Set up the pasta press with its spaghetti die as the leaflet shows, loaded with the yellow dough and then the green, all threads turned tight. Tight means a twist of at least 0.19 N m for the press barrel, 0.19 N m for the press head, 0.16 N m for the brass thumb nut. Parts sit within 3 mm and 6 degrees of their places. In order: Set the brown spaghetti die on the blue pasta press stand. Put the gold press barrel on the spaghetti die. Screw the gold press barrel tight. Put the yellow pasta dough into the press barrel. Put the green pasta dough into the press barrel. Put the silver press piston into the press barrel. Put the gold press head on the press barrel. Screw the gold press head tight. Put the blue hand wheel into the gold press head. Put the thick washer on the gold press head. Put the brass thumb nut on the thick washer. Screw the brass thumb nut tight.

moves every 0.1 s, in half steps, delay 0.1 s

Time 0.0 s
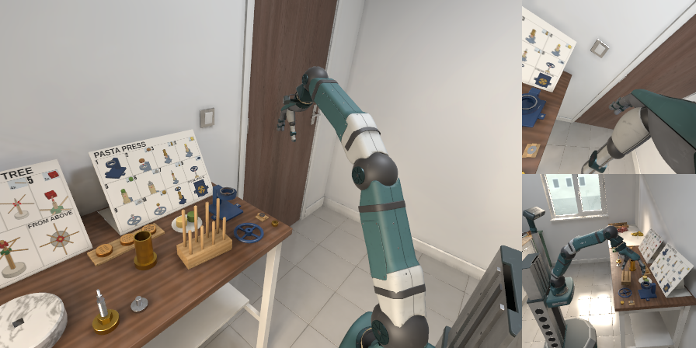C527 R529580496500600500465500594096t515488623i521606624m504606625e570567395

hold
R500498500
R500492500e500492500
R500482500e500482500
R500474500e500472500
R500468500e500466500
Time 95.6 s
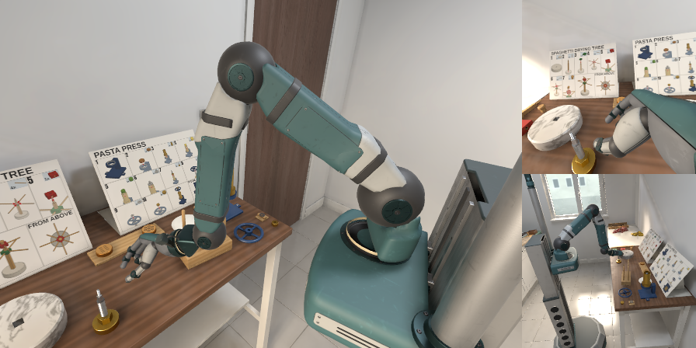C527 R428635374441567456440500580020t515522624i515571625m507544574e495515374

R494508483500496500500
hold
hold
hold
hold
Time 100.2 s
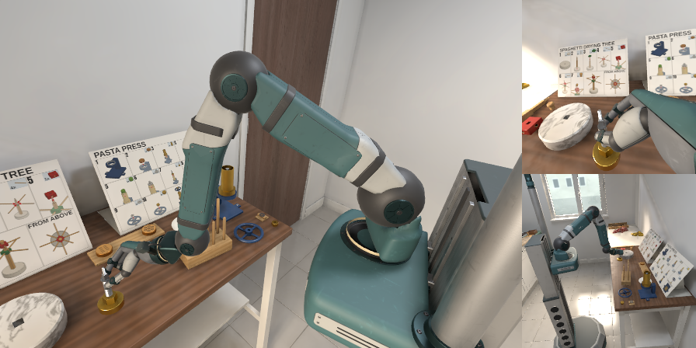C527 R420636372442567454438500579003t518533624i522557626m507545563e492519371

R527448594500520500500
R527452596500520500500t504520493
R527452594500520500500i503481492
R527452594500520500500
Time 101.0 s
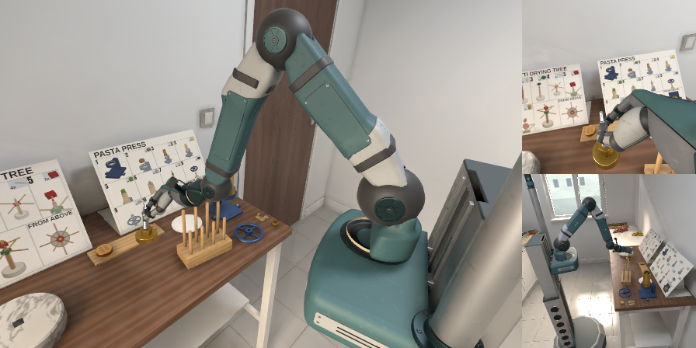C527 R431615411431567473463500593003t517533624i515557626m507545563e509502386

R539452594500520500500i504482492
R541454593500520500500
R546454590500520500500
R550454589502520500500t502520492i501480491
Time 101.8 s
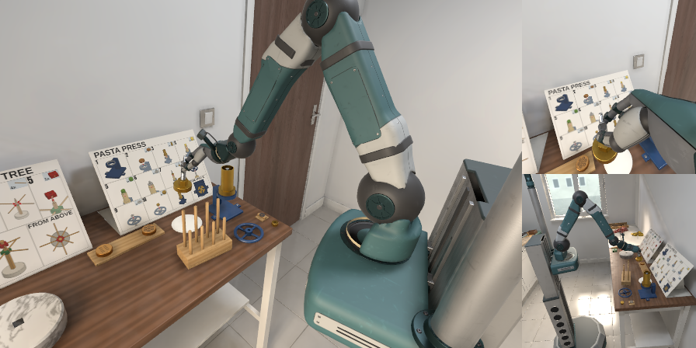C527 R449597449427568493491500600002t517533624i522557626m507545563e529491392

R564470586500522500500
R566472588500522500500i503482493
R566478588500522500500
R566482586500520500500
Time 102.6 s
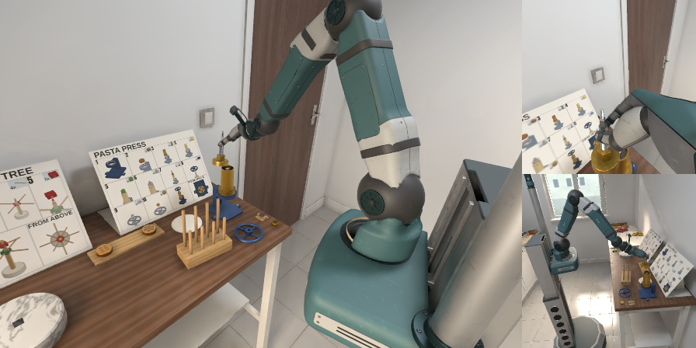C527 R474588483427567514519500598003t519533624i518558626m507545563e541489398

R519496522i501480491
hold
Ri496479490
Rt507519493i492479489
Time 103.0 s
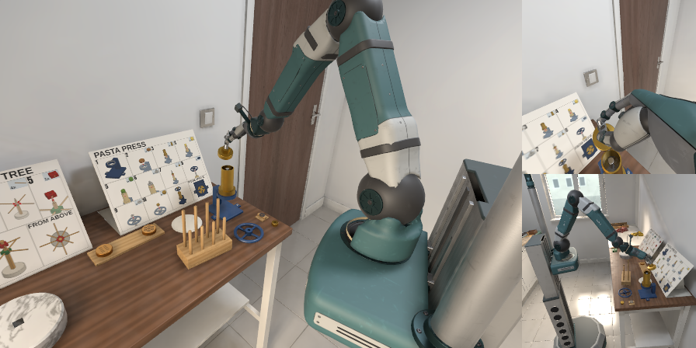C527 R477588487428567516522500597000t514536623i530554625m507545563e542489400

hold
Rt512518493i499479490
Rt509521492i503483493
hold
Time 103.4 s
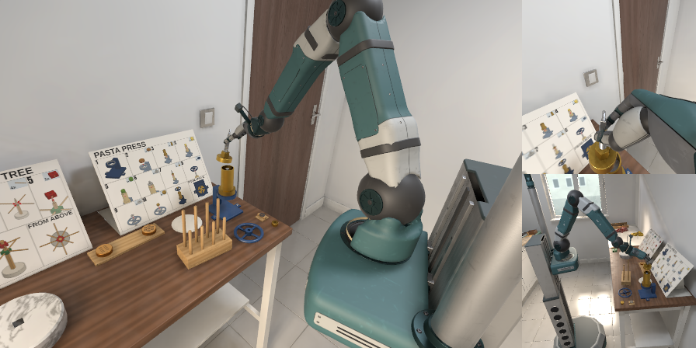C527 R477588487428567517522500597003t521532625i516556625m507545563e542489400

Rt500521492
hold
hold
R494496493509492494500
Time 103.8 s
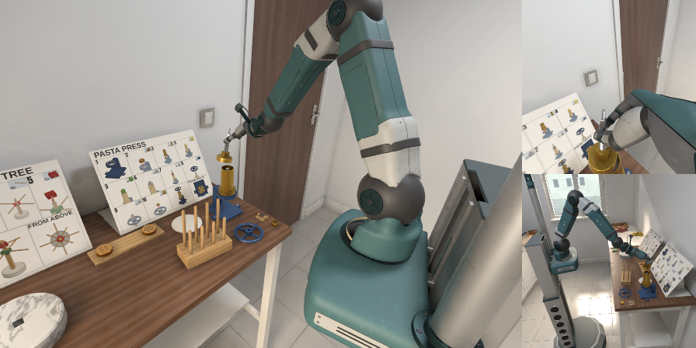C527 R477588487428567517522500597003t521533624i516557625m507545563e542489400

R490494490516486488500
R487492487519482484500t500520493i503482493
R487492487521482483500
R487492487519482484500
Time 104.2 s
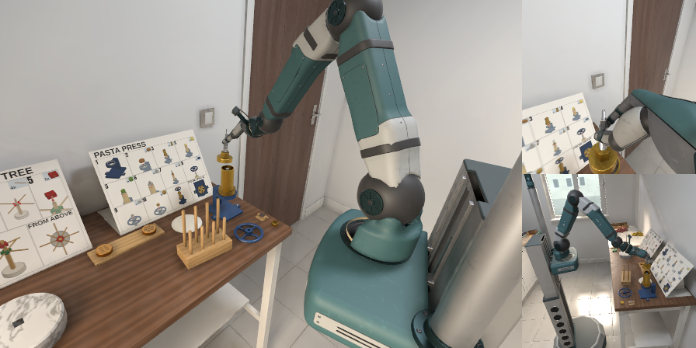C527 R476587485433572517512487599003t520533624i516557625m507545563e542489399

R487494487517484486500
hold
Rt500520493i504481492
hold
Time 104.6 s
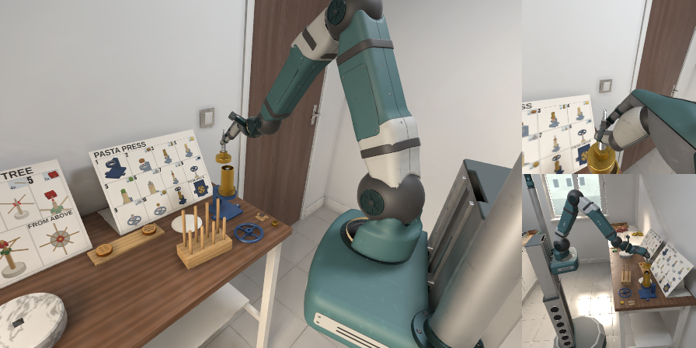C527 R474586484437575519502477597003t520533624i516557625m507545563e541489398

hold
Rt500520493i500480491
hold
hold
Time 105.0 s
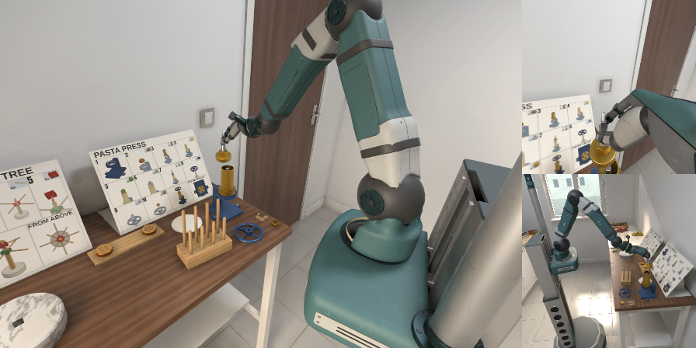C527 R474586484437575519502477597003t517533624i519558626m507545563e541489398

R508508500500502502500
R515520501498504502500
R518528500497506505500
R518528500495506505500
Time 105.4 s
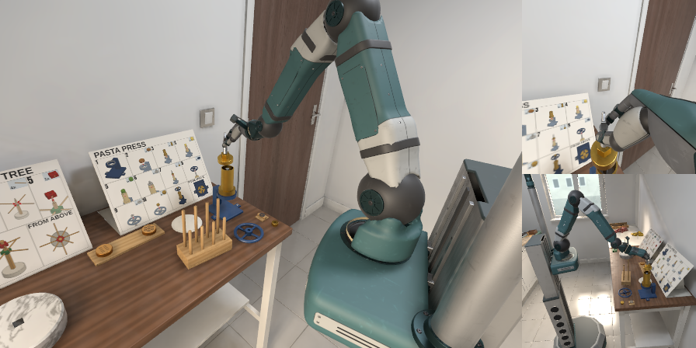C527 R475589484436575519504478598003t517533624i518557626m507545563e541489399

R518524500497506505500
R515520501497504503500t504520492
R511514502
R504508501
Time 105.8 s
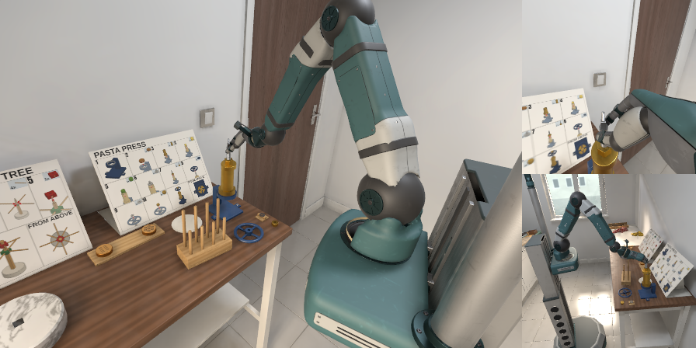C527 R479595484435573520509481598003t517533624i518558626m507545563e540491402

R502502500500500500500
R500500500
R500500502
R499498504
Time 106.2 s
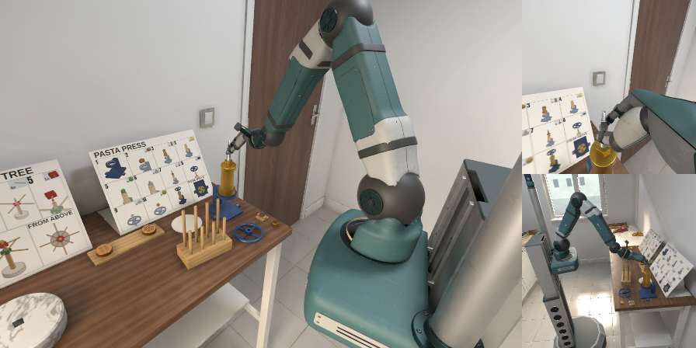C527 R479596484435573520509481598003t518533624i518558626m507545563e539492403

R499498506
R499498506498502500500
R499500506494502499500
R500500508489502498500
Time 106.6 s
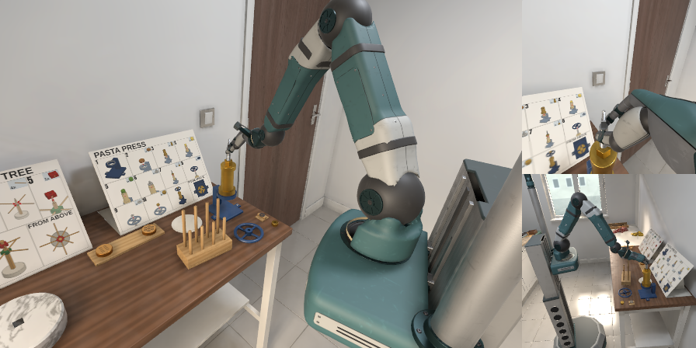C527 R478596485435574519509482598003t518533624i518558626m507545563e539492404

R498502509489502496500
R498502509487502497500
R499506506489502496500
R499508504491502498500
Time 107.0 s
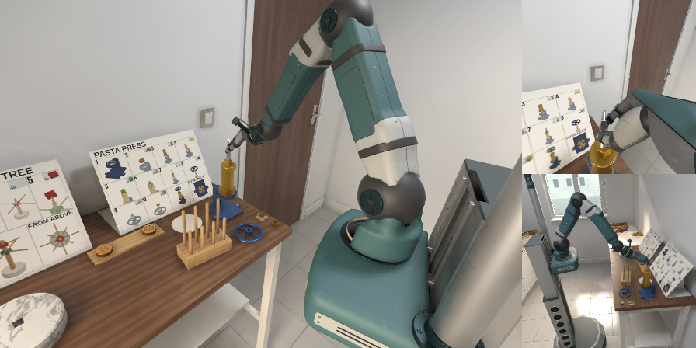C527 R478596487437576514511491599003t518533624i518558626m507545563e540492404

hold
hold
R500496502
R498486502
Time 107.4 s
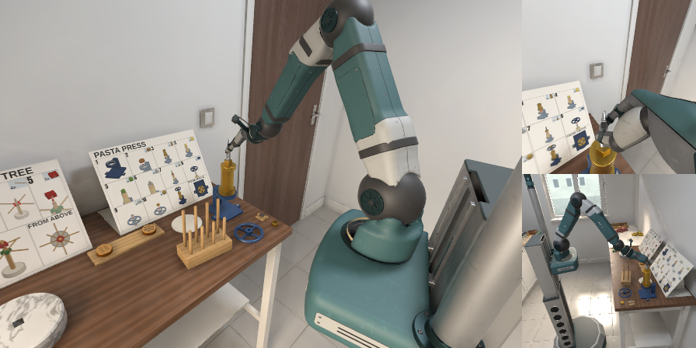C527 R478596487438577513512493599003t519533624i518557625m507545563e540492404

R497472505
R499462504
R499464504
R498472502
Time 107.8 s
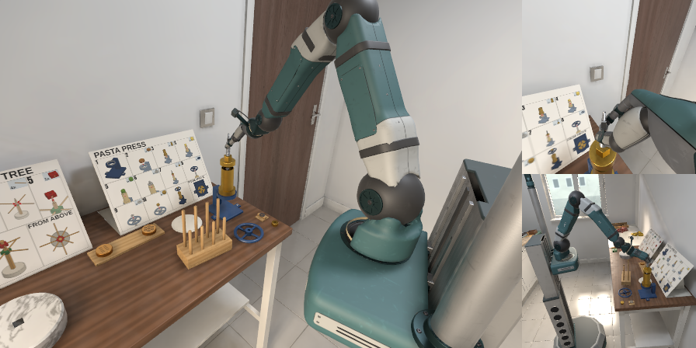C527 R478591488438577513512493599003t518533624i518557625m507545563e541490401

R498482502
hold
hold
hold
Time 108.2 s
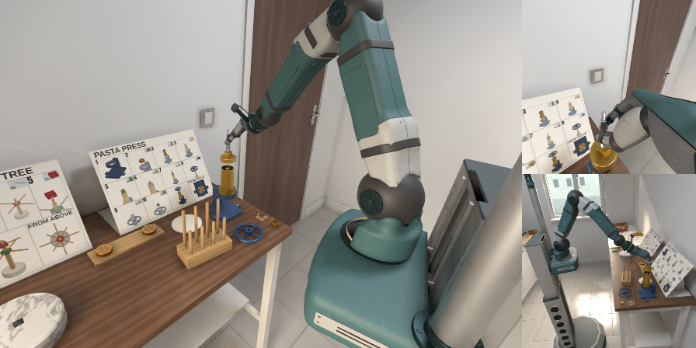C527 R477588488438577513512493599003t518533624i518557625m507545563e542489400

hold
hold
hold
R504514489509498504500
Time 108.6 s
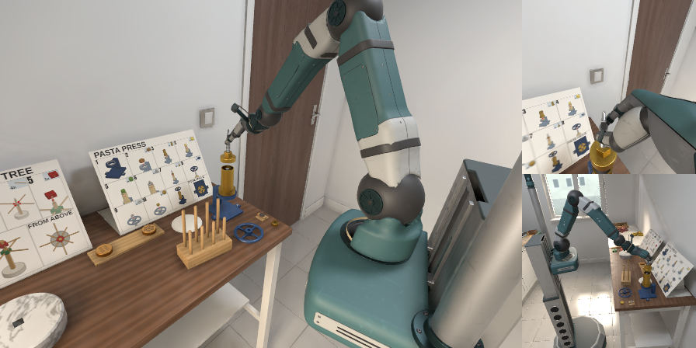C527 R477588488438577513512493599003t518533624i518557625m507545563e542489400

R506528480518498508500
R507532478518496508500
R506526480516498507500
R503520487511498506500
